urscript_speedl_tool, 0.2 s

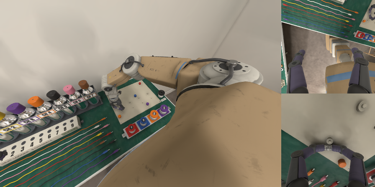R -179 665 382, 0 100 0, 93 0 -36, 13, tips 0 -15 130, 0 14 130. L -329 217 -36, 0 100 0, 65 0 76, 126, tips 0 75 146, 0 -74 147. Base. Head -49 51. Camera 665, 0 77 63, 100 0 0

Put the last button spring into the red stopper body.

speedl(in_tool([0.000, 0.002, -0.037, 0.00, 0.00, 0.02]), a=5) # right
rq_move(255) # right
set_thumb([0.000, 0.012, -0.003]) # right
set_index([0.000, -0.022, -0.010]) # right
speedl(in_tool([0.000, 0.000, 0.000, 0.00, 0.00, 0.00]), a=5) # left
rq_move(0) # left
set_thumb([0.000, 0.000, 0.000]) # left
set_index([0.000, 0.000, 0.000]) # left
set_base([0.000, 0.000, 0.00])
set_head([0.00, 0.00])
